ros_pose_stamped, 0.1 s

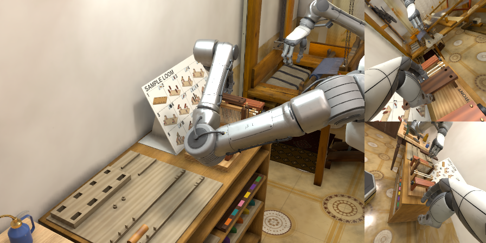R 648 -269 1003, 0 0 -100, 12 99 0, 33, tips 15 26 135, 26 75 136, 7 75 136, -11 43 71. L 604 168 992, -1 1 -100, -39 92 1, 35, tips 14 -25 134, 25 -76 135, 7 -77 135, -11 -46 60. Base. Camera -424 1069 1678, 71 -49 -51, -58 -82 -2
right_pose: {position: {x: 0.6479, y: -0.2686, z: 1.0031}, orientation: {x: -0.059, y: -0.998, z: 0.001, w: 0.000}}
right_gripper: {position: 0.0326}
right_thumb: {thumb_x: 0.0145, thumb_y: 0.0261, thumb_z: 0.1346}
right_index: {index_x: 0.0261, index_y: 0.0751, index_z: 0.1358}
right_middle: {middle_x: 0.0065, middle_y: 0.0748, middle_z: 0.1357}
right_ring: {ring_x: -0.0109, ring_y: 0.0434, ring_z: 0.0713}
left_pose: {position: {x: 0.6038, y: 0.1684, z: 0.9919}, orientation: {x: 0.198, y: -0.980, z: -0.006, w: 0.003}}
left_gripper: {position: 0.0351}
left_thumb: {thumb_x: 0.0144, thumb_y: -0.0253, thumb_z: 0.1341}
left_index: {index_x: 0.0254, index_y: -0.0764, index_z: 0.1351}
left_middle: {middle_x: 0.0071, middle_y: -0.0767, middle_z: 0.1348}
left_ring: {ring_x: -0.0109, ring_y: -0.0463, ring_z: 0.0599}
base: {forward: 0.0000, left: 0.0000, turn_left: 0.000}

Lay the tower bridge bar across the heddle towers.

right_pose: {position: {x: 0.6480, y: -0.2692, z: 1.0029}, orientation: {x: -0.059, y: -0.998, z: 0.000, w: 0.001}}
right_thumb: {thumb_x: 0.0147, thumb_y: 0.0262, thumb_z: 0.1346}
right_middle: {middle_x: 0.0065, middle_y: 0.0746, middle_z: 0.1357}
right_ring: {ring_x: -0.0108, ring_y: 0.0435, ring_z: 0.0710}
left_pose: {position: {x: 0.6195, y: 0.1304, z: 0.9846}, orientation: {x: 0.202, y: -0.979, z: -0.001, w: -0.003}}
left_gripper: {position: 0.0202}
left_thumb: {thumb_x: 0.0154, thumb_y: -0.0423, thumb_z: 0.1301}
left_index: {index_x: 0.0244, index_y: -0.0674, index_z: 0.1331}
left_middle: {middle_x: 0.0067, middle_y: -0.0702, middle_z: 0.1326}
left_ring: {ring_x: -0.0109, ring_y: -0.0458, ring_z: 0.0602}
base: {forward: 0.0001, left: 0.0000, turn_left: 0.000}
